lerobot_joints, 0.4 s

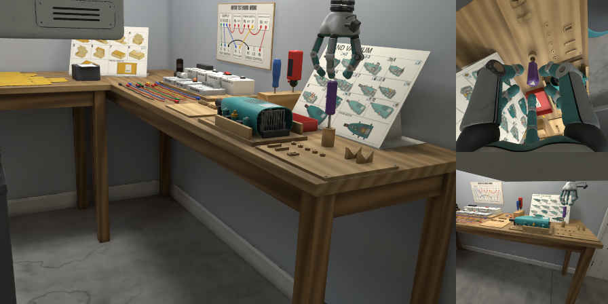R joints -3 61 57 0 63 -102, 766 44 1058, 0 0 -100, -26 97 0, 52, tips 0 -36 147, 31 -10 147, 19 27 147, -20 27 147, -31 -10 147. Torso joints 856. Base. Camera -69 -916 1179, 46 84 -27, 88 -47 4
{"j1.pos": -3.5, "j2.pos": 60.7, "j3.pos": 56.5, "j4.pos": 0.2, "j5.pos": 62.6, "j6.pos": -101.6, "grip.pos": 33, "thumb_x.pos": 0.0, "thumb_y.pos": -36.3, "thumb_z.pos": 147.1, "index_x.pos": 31.4, "index_y.pos": -10.1, "index_z.pos": 147.0, "middle_x.pos": 19.5, "middle_y.pos": 26.8, "middle_z.pos": 146.8, "ring_x.pos": -19.5, "ring_y.pos": 26.8, "ring_z.pos": 146.8, "little_x.pos": -31.3, "little_y.pos": -10.0, "little_z.pos": 146.7, "t1.pos": 855.7, "forward.pos": 0.0, "left.pos": 0.0, "turn_left.pos": 0.0}

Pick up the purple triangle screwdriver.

{"j1.pos": -4.3, "j2.pos": 62.5, "j3.pos": 54.7, "j4.pos": -0.5, "j5.pos": 63.2, "j6.pos": -95.1, "grip.pos": 28, "thumb_x.pos": 0.0, "thumb_y.pos": -31.8, "thumb_z.pos": 147.0, "index_x.pos": 30.1, "index_y.pos": -9.6, "index_z.pos": 146.9, "middle_x.pos": 19.0, "middle_y.pos": 26.3, "middle_z.pos": 146.8, "ring_x.pos": -19.1, "ring_y.pos": 26.4, "ring_z.pos": 146.8, "little_x.pos": -31.0, "little_y.pos": -9.6, "little_z.pos": 146.6, "t1.pos": 855.7, "forward.pos": 0.0, "left.pos": 0.1, "turn_left.pos": 0.0}
